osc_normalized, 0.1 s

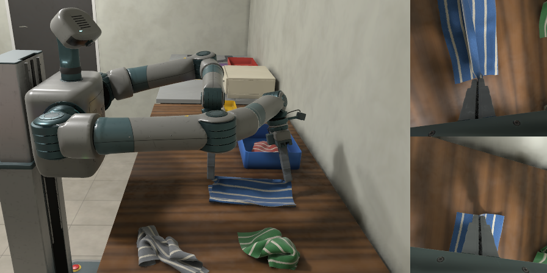R 761 -43 65, 22 -25 -94, -2 -97 26, 2. L 501 -39 67, -1 -26 -97, -2 -97 26, 2. Base. Camera 449 -1204 676, 2 93 -37, 100 -2 2

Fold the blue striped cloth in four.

[-0.001, -0.040, 0.034, 0.012, 0.007, 0.000, 1.00, -0.001, -0.049, 0.043, 0.024, 0.003, -0.014, 0.96, 0.000, 0.000, 0.000]
